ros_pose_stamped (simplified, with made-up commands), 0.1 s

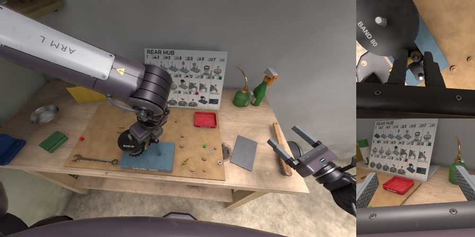R 414 -334 214, 86 51 0, 51 -86 0, 110. L 398 133 183, 17 23 -96, 79 -62 0, 22. Base. Camera 130 3 623, 63 5 -78, 8 -100 0
right_pose: {position: {x: 0.4143, y: -0.3339, z: 0.2142}, orientation: {x: -0.681, y: -0.185, z: -0.683, w: 0.187}}
right_gripper: {position: 0.1100}
left_pose: {position: {x: 0.3982, y: 0.1325, z: 0.1835}, orientation: {x: -0.890, y: -0.432, z: -0.129, w: 0.065}}
left_gripper: {position: 0.0219}
base: {forward: 0.0000, left: 0.0000, turn_left: 0.000}

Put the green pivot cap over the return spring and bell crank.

right_pose: {position: {x: 0.4141, y: -0.3339, z: 0.2143}, orientation: {x: -0.681, y: -0.185, z: -0.683, w: 0.187}}
left_pose: {position: {x: 0.3984, y: 0.1324, z: 0.1900}, orientation: {x: -0.890, y: -0.433, z: -0.129, w: 0.064}}
base: {forward: 0.0002, left: -0.0001, turn_left: 0.000}
